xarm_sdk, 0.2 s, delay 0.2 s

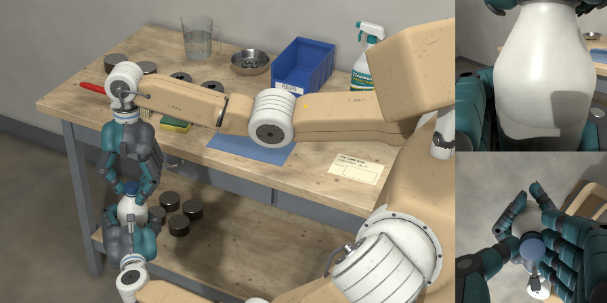R 690 -34 254, -2 10 -99, -89 -46 -2, 26, tips 0 -28 179, 43 24 183, 14 24 183, -14 24 183, -43 24 183. L 729 -54 125, 63 -77 -8, -78 -63 -5, 7, tips 0 33 183, 43 1 169, 14 1 169, -14 1 169, -43 1 169. Camera -81 918 1244, 38 -71 -60, -88 -47 -1
right.set_servo_cartesian([690.3, -33.7, 253.6, -178.7, 5.6, -62.3])
right.set_gripper_position(143)
right.move_thumb(0.0, -27.8, 179.3)
right.move_index(42.7, 24.3, 183.2)
right.move_middle(14.2, 24.4, 183.2)
right.move_ring(-14.2, 24.4, 183.2)
right.move_little(-42.7, 24.3, 183.2)
left.set_servo_cartesian([728.6, -54.0, 125.3, -147.2, -84.5, -83.9])
left.set_gripper_position(37)
left.move_thumb(0.0, 33.4, 182.6)
left.move_index(42.7, 0.7, 169.4)
left.move_middle(14.2, 0.7, 169.3)
left.move_ring(-14.2, 0.7, 169.4)
left.move_little(-42.7, 0.7, 169.4)

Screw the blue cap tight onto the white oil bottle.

right.set_servo_cartesian([689.2, -34.2, 252.9, -183.2, 4.3, -113.7])
right.set_gripper_position(65)
right.move_thumb(0.0, -9.9, 173.1)
right.move_index(42.7, 17.0, 180.5)
right.move_middle(14.2, 16.0, 180.5)
right.move_ring(-14.2, 16.0, 180.5)
right.move_little(-42.7, 17.0, 180.5)
left.set_servo_cartesian([729.6, -53.7, 125.3, -152.1, -84.1, -79.0])
left.set_gripper_position(0)
left.move_thumb(0.0, 27.9, 182.3)
left.move_index(42.7, 7.5, 164.9)
left.move_middle(14.2, 7.5, 164.9)
left.move_ring(-14.2, 7.5, 164.9)
left.move_little(-42.7, 7.5, 164.9)
